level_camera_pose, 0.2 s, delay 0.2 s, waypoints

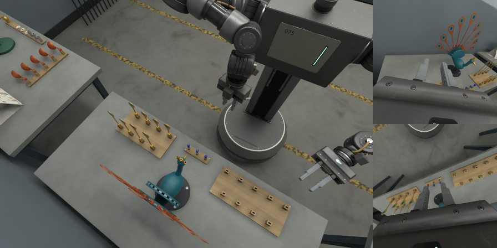R 142 712 428, -4 99 -11, 73 -5 -68, 30. L 357 684 120, -83 20 -53, -54 0 84, 30. Base. Camera 1031, -3 90 44, 100 4 0
R536678357496599489573495432030 L589671280417520447446500584030 B500500500

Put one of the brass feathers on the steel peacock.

R510699357490592463521466408030 L589671280418521447446500584030 B500500499
